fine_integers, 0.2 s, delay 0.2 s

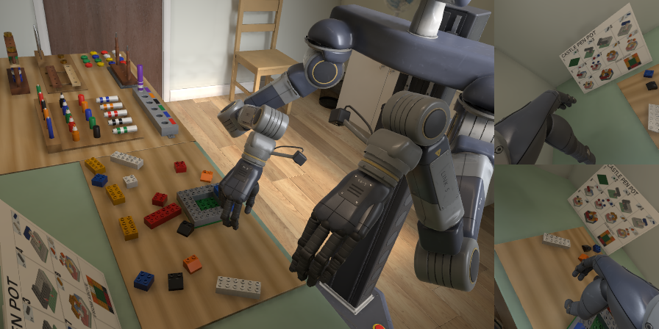R 434 -103 85, -6 -2 -100, 97 23 -7, 46, tips 15 17 124, 24 77 126, 6 78 125, -10 40 66, -21 39 59. L 547 187 288, 0 0 -100, -100 0 0, 96, tips 15 12 123, 21 -106 124, 4 -106 125, -13 -107 122, -28 -104 102. Base. Camera 962 393 718, -61 -57 -55, -74 66 12
43361,-10321,8499,-19186,-24373,814,4588,1507,1659,12403,2357,7729,12559,622,7764,12548,-959,4042,6578,-2127,3881,5941,54743,18716,28765,22214,-22207,-36,9600,1503,1198,12309,2111,-10566,12423,401,-10620,12530,-1256,-10691,12154,-2816,-10436,10223,0,0,0

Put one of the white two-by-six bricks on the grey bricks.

49959,-2383,7340,-14804,-27537,227,4542,1514,1668,12405,2350,7711,12566,629,7767,12559,-961,4042,6587,-2063,3893,5890,54721,18729,28736,22203,-22202,-26,9600,1501,1198,12309,2112,-10566,12424,401,-10620,12530,-1257,-10691,12154,-2817,-10436,10223,-5,-3,2
